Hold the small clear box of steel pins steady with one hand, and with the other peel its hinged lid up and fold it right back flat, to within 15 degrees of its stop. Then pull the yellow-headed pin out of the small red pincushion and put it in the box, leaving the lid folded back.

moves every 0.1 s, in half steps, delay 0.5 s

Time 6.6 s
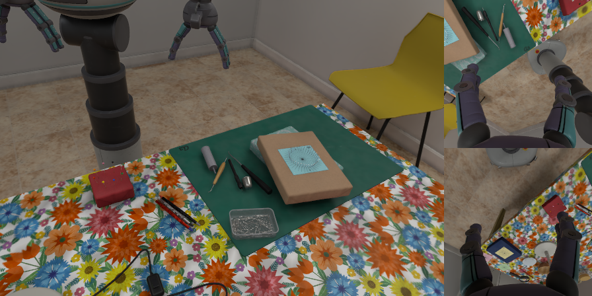C540 R424555379500600500599500485083t500450596i508549597m492549597e385487410 L495558382500600500401500515083t500550596i508451597m492451597e473476414

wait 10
R500504500 L500504500
R500518500e500518500 L500518500e500518500
R500534500e500536500 L500534500e499536502
R499546502e500544500 L500544500e500544500
R500552500e502544496 L500552500e505544493
R500546500e501542498 L500546500e503542497
R500540500e500540500 L500540500e500540500
R499538502e500540500 L499538502e498540499
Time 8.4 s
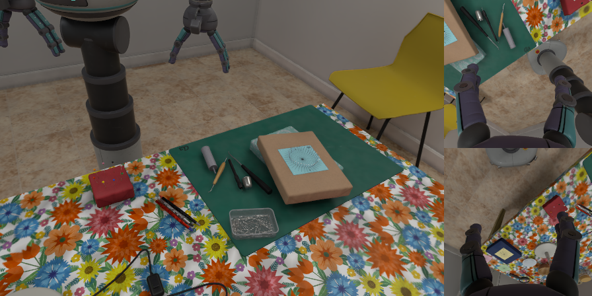C540 R424558379500600500599500485083t500450596i508549597m492549597e385489410 L495562382500600500401500515083t500550596i508451597m492451597e473478413

R500536500e499538502 L499536502e497538501
R500524500e498536506 L500526500e494536508
hold
hold
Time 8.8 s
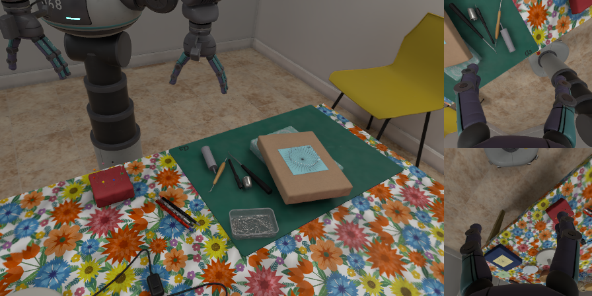C540 R424568379500600500599500485083t500450596i508549597m492549597e385499409 L495572381500600500401500515083t500550596i508451597m492451597e473487413

R500500500
hold
hold
L506510485500514500500t500498500i500503500m500503500
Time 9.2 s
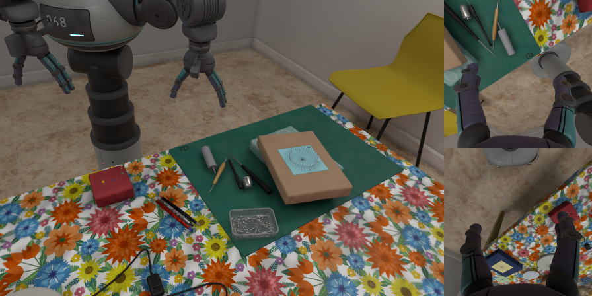C540 R424575379500600500599500485083t500450596i508549597m492549597e385507410 L495579382500600500401500515083t500550596i508451597m492451597e473496413

L516520468501526498500t500494500i500506500m500506500
L522526459501532498500t500491498i500509498m500509498
L520526458501534498500t500489495i500510495m500510495
L520526458501536498500t500493500i500505500m500505500
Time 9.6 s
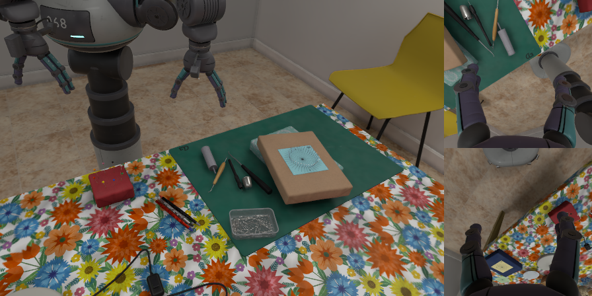C540 R424575379500600500599500485083t500450596i508549597m492549597e385507410 L495578382500600500401500515083t500550596i508451597m492451597e473496414

L521526457500536500500t500482502i500513502m500513502
L521526457502536501500t500498497i500501498m500501498
L521526457501536498500t500491497i500507499m500507499
L521526457501536498500t500482493i500515498m500515498
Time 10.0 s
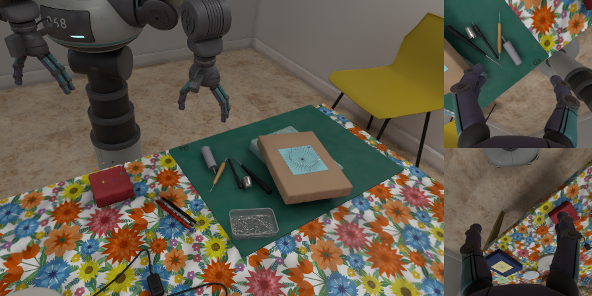C540 R424575379500600500599500485083t500450596i508549597m492549597e385507410 L499583375501600500406500534073t500543596i508459596m492459596e477499408

L521526457501536498500t500470487i500526495m500526495
L521526457501536498500t500473488i500524495m500524495
L521526457501534498500t500515500i500492496m500492496
L520526458501536498500t500519500i500487493m500487493
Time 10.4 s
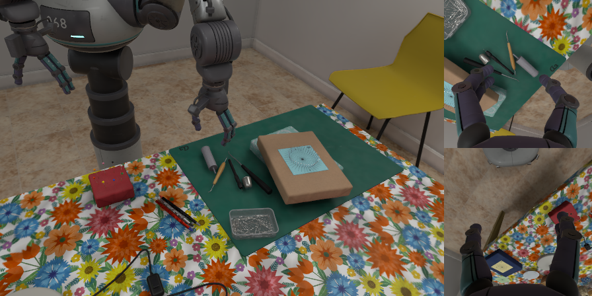C540 R424575379500600500599500485083t500450596i508549597m492549597e385507410 L503589365501600501418500558053t500531594i508467595m492467595e484505400

L520526458500536500500t500523500i500483495m500483495
L521526457500536500500t500513500i500488498m500488498
L521526457501536498500t500513504i500488504m500488504
L521526457501536498500
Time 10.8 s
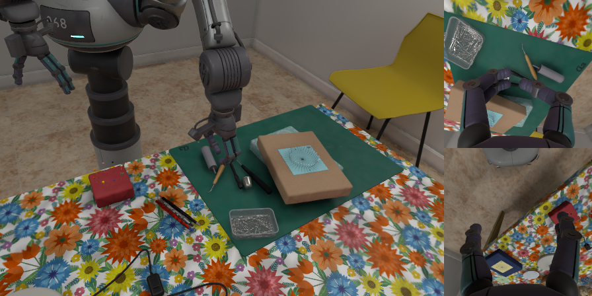C540 R424575379500600500599500485083t500450596i508549597m492549597e385507410 L508594356503600501437501578004t500505583i508489591m492489591e489513394

L520526458501534498500
L519524460501532498500
L517522466500528500500
L509512478500518500500
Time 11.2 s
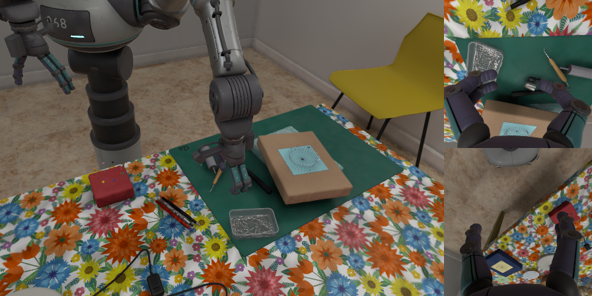C540 R424575379500600500599500485083t500450596i508549597m492549597e385507410 L512600346504600501460501592046t500529586i508471588m492471588e493523388

L503502493
hold
hold
L502510501500498500500
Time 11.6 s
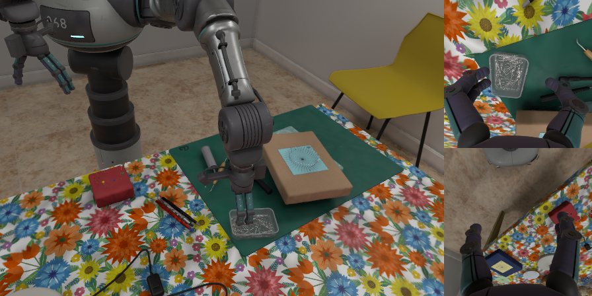C540 R424575379500600500599500485083t500450596i508549597m492549597e385507410 L517606337505600501485500599061t500537590i508464591m492464591e496536383

L504520500500496500500
L503526499
L500526500
L500522500
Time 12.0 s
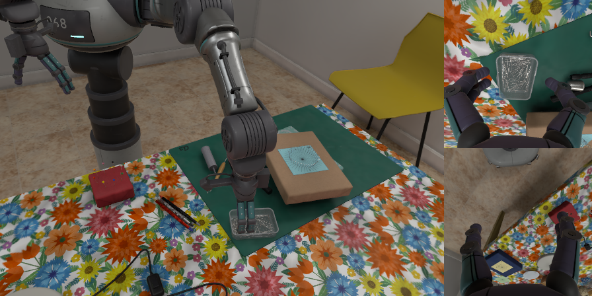C540 R424575379500600500599500485083t500450596i508549597m492549597e385507410 L518607336505600501490500600061t500537590i508464591m492464591e496541382

L500518500
L499514502
L499510502t500498498i500502498m500502498
L500508500t500494495i500505496m500505496
